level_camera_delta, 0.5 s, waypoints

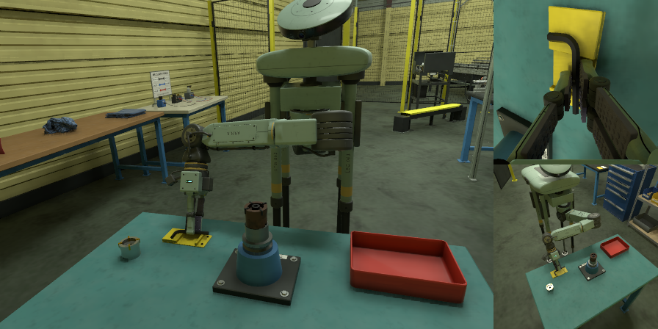R -170 424 742, -9 89 -44, 18 45 87, 8. Base. Camera 451, -2 32 95, 100 5 0

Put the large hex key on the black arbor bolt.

R531359470506449540492
